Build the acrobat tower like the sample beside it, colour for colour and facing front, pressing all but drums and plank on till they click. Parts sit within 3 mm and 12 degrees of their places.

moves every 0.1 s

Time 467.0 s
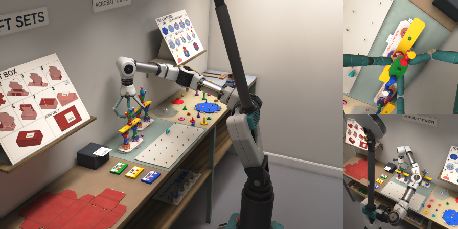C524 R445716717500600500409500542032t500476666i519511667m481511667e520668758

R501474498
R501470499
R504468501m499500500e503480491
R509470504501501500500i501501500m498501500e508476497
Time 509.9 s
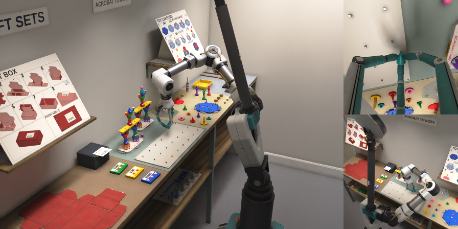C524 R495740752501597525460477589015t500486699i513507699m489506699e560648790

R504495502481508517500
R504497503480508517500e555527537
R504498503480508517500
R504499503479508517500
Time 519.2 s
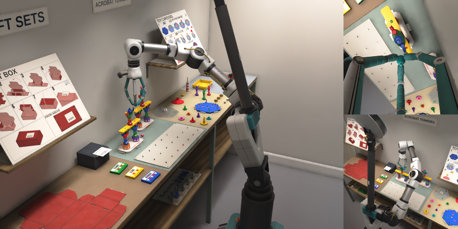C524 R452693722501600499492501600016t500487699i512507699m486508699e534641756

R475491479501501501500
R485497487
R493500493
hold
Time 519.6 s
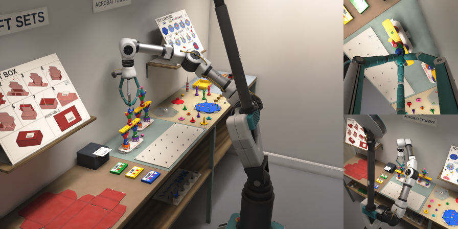C524 R447692718500600500493500600016t500487699i512507699m486508699e529643747

hold
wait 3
R500500495
R499501492
R499504491
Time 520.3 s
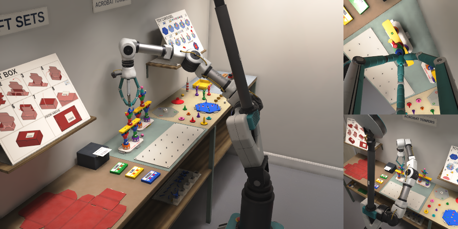C524 R446693718500600500493500600016t500487699i512507699m486508699e528643747

R499508493
R500509496500501500500
R501509498
R501506498
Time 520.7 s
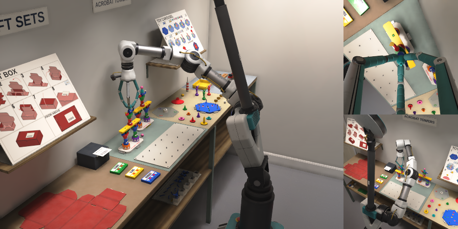C524 R446695716500600500494500600016t500487699i512507699m486508699e528644747

R501504498500500500500
hold
R500503499
hold
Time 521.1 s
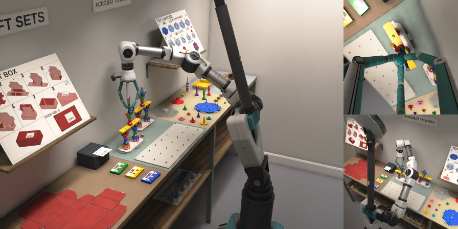C524 R446696716500600500494500600016t500487699i512507699m486508699e528644747

hold
R501502499500509500500
R501502499500518500500
R501502499500527500500
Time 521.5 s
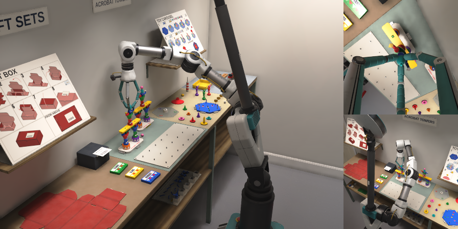C524 R446696716500600500503500600015t500487699i512507699m487508699e528644747

R501502499500530500500
R501502499500532499500
R501502499501530499500i490497497m507495498e499499495
R501502499501523500500
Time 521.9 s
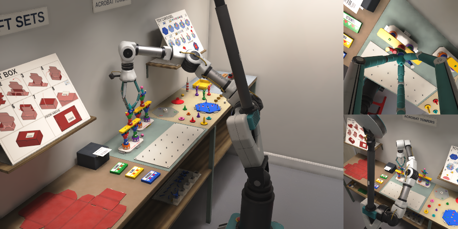C524 R446696716500600500534500594016t500487699i512507699m487508699e528643747

hold
hold
hold
Ri490494497m509496498
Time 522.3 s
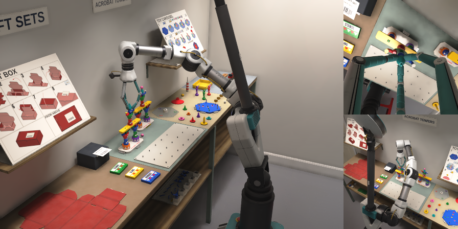C524 R446696716500600500542500591016t500487699i511508699m486508699e529642747

hold
R500502499500502499500
R500502499500509499500
R500502499500518500500
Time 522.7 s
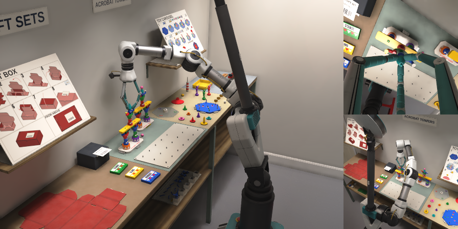C524 R446696716500600500546500589016t500487699i511508699m486508699e528642746

R501502499500526500500
R501502499500530500500
R501501499500531500500
R501499499500530500500t500505499m510496497
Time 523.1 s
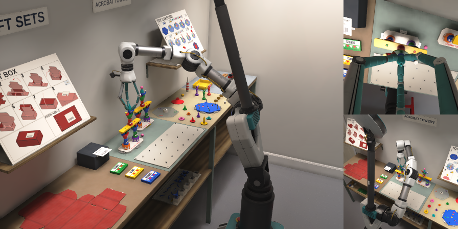C524 R446697716500600500570500571016t500487699i511508699m486508700e529642746

R502498498500522500500
R501499499500514500500
hold
hold
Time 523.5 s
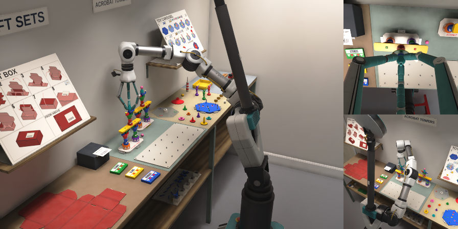C524 R446697716500600500580500559016t500487699i512507699m487509700e529641746

hold
R501499498
R501499498500499500500
R501499498500493500500i490496496m508494497
R501499499500486500500
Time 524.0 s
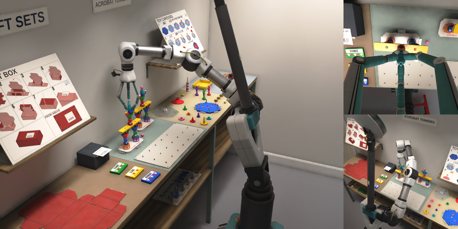C524 R446697716500600500579500562016t500487699i512507699m486508700e529641746

R501499499500481500500
R501499499500478500500
R501499498500477500500
R501499498501478500500
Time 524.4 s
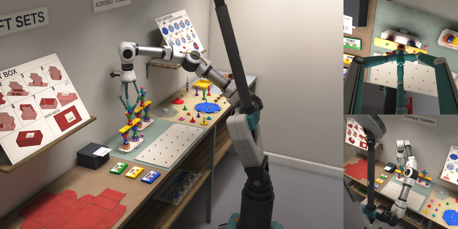C524 R446696716500600500563500578016t500487699i511507699m486507700e529642747

R501502499501483500500
R501503499m510496497
R501501499
R501498499
